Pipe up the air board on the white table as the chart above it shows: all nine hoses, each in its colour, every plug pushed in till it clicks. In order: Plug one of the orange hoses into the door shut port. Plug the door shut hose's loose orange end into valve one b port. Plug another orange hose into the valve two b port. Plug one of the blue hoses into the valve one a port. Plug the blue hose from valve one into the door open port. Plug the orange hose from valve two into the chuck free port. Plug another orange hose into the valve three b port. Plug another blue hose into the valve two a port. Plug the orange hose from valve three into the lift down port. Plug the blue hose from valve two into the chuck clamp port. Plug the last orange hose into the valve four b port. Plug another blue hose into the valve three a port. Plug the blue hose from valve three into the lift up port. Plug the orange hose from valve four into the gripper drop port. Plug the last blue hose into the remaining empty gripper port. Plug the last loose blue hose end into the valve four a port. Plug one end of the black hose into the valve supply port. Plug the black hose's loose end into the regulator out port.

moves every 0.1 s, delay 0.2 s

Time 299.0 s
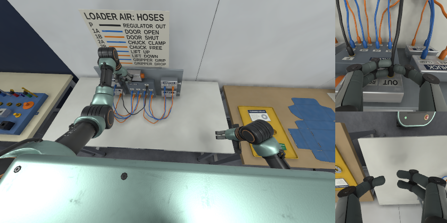C560 R579650299500597525400500503022t500480629i512519630m488519630e609608213 L429639394501597523400500507005t500513630i512493631m488488631e431600303

L499496501t500509502i500490500m500493501
L499493495t500504500i500495500
L499487490t500501499i500499500
L497480484501500500500t500499499m500499500
L493476477502500500500
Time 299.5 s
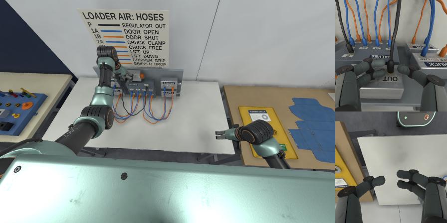C560 R579651298500597524400500503022t500480629i512519630m488519630e609607211 L429638393501597524400500507023t500521630i512480630m488481631e430601301

L485478465505500499500m500501500
L478482454508500499500
L474484446510500499500
L473484445510500499500
L477486453508500499500
